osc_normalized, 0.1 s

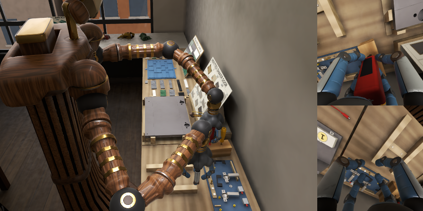R 504 -414 170, 0 1 -100, 34 94 1, 50, tips 0 -35 179, 35 0 179, 0 35 179, -34 0 179. L 679 -148 140, 0 0 -100, -35 94 0, 45, tips 0 34 179, 34 0 179, 0 -31 179, -32 0 179. Base. Camera 181 -1121 1097, 17 80 -57, 98 -21 -1

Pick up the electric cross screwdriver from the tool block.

[0.000, 0.000, 0.000, 0.000, 0.000, 0.000, 0.49, 0.000, 0.000, 0.000, 0.000, 0.000, 0.000, 0.000, 0.000, 0.000, 0.000, 0.000, 0.000, 0.000, 0.000, 0.000, 0.000, 0.000, 0.000, 0.74, 0.000, -0.068, -0.037, -0.088, 0.001, -0.063, 0.000, 0.093, -0.055, 0.093, 0.000, -0.063, 0.000, 0.000, 0.000]
